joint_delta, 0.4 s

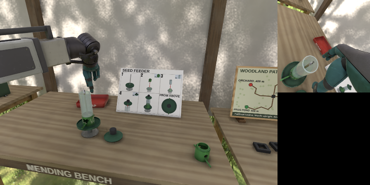R joints 51 95 58 31 -75 -64, 491 -398 256, 0 -5 -100, 99 16 -1, 77, tips 15 1 122, 24 93 122, 7 94 123, -9 32 78, -18 32 70. Torso joints 695. Base. Camera -261 -473 507, 91 -20 -36, -21 -98 -1

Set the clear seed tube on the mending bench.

R488525487511466533501t500500500i500500500m500500500r500500499l500500501
